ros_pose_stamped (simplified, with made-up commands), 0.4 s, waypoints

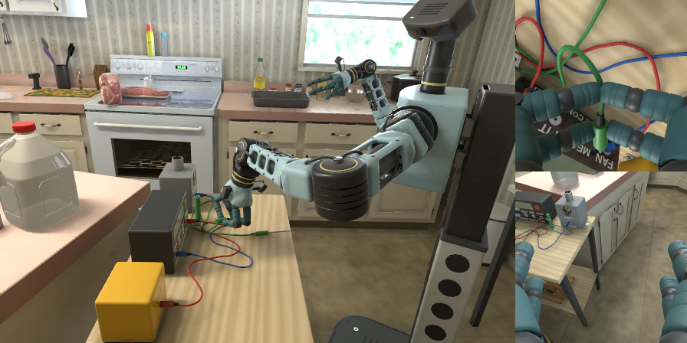R 464 -269 343, 60 72 -36, 76 -65 -4, 112, tips 19 -66 131, 19 66 131, -19 66 131, -19 -66 131. L 452 376 70, 27 11 -96, -90 38 -21, 0, tips 19 5 107, 19 -6 107, -19 -12 107, -19 11 108. Base. Camera -4 1040 567, 45 -81 -39, -87 -50 4
right_pose: {position: {x: 0.4643, y: -0.2693, z: 0.3429}, orientation: {x: -0.754, y: -0.332, z: -0.508, w: 0.251}}
right_gripper: {position: 0.1117}
right_thumb: {thumb_x: 0.0186, thumb_y: -0.0658, thumb_z: 0.1312}
right_index: {index_x: 0.0186, index_y: 0.0657, index_z: 0.1312}
right_middle: {middle_x: -0.0186, middle_y: 0.0657, middle_z: 0.1312}
right_ring: {ring_x: -0.0186, ring_y: -0.0657, ring_z: 0.1312}
left_pose: {position: {x: 0.4518, y: 0.3757, z: 0.0704}, orientation: {x: -0.556, y: 0.818, z: -0.032, w: 0.141}}
left_gripper: {position: 0.0000}
left_thumb: {thumb_x: 0.0186, thumb_y: 0.0051, thumb_z: 0.1075}
left_index: {index_x: 0.0186, index_y: -0.0063, index_z: 0.1073}
left_middle: {middle_x: -0.0186, middle_y: -0.0115, middle_z: 0.1074}
left_ring: {ring_x: -0.0186, ring_y: 0.0109, ring_z: 0.1077}
base: {forward: 0.0000, left: 0.0000, turn_left: 0.000}

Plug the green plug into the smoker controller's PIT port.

right_pose: {position: {x: 0.4647, y: -0.2694, z: 0.3427}, orientation: {x: -0.754, y: -0.332, z: -0.508, w: 0.252}}
left_pose: {position: {x: 0.4861, y: 0.3861, z: 0.0482}, orientation: {x: -0.310, y: 0.949, z: 0.009, w: 0.063}}
left_thumb: {thumb_x: 0.0186, thumb_y: -0.0035, thumb_z: 0.1006}
left_index: {index_x: 0.0186, index_y: 0.0065, index_z: 0.0965}
left_middle: {middle_x: -0.0186, middle_y: 0.0022, middle_z: 0.0969}
left_ring: {ring_x: -0.0186, ring_y: -0.0030, ring_z: 0.0970}
base: {forward: 0.0001, left: 0.0001, turn_left: 0.000}
